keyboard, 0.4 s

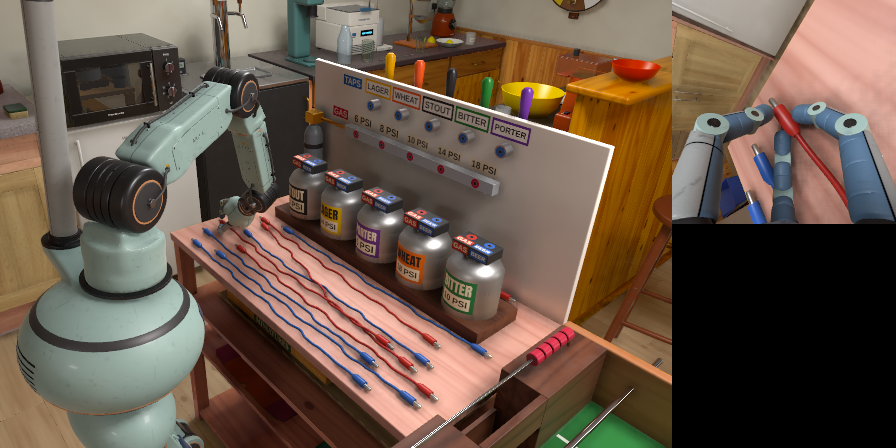R -313 826 1531, -53 64 56, 45 77 -46, 22, tips 0 -20 147, 16 8 145, -17 8 146. Base. Camera 844, 1 47 88, 100 -3 0

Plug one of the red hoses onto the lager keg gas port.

> f3 w1 x1 thumb 0 6 0 index -4 -1 0 middle 4 -1 0
